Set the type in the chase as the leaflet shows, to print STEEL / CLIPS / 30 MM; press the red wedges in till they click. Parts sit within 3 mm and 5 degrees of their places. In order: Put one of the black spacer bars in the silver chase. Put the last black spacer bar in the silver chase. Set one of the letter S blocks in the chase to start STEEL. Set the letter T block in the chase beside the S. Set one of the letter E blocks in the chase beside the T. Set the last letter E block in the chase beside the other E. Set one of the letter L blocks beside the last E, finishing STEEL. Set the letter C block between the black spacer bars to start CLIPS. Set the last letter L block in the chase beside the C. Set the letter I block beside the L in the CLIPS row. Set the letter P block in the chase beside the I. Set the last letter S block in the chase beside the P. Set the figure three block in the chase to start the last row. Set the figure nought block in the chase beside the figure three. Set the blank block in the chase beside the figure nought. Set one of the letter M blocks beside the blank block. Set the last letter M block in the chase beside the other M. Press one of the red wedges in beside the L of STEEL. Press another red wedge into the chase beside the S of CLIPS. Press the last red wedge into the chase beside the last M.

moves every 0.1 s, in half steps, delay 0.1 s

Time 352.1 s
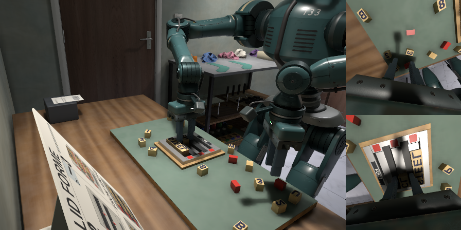C523 R514597425501600500416500446032e505518496 L561584371499600501508499600032e627506341

R497468501500498500500e497478505
R485468508500486500500e495476513
R463478519500468500500e493480521
R432494535500446500500e491494534 L500502500
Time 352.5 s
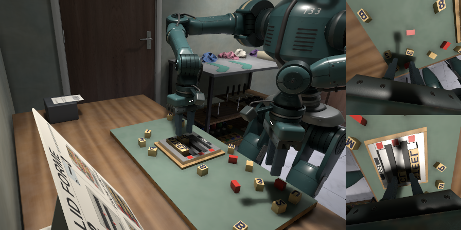C523 R512591425500600499420500440032e505515497 L561584370499600501508499600032e627506341

R402504546500426500500
R393510550502416501500
R398512549502420501500
R423510536502436501500
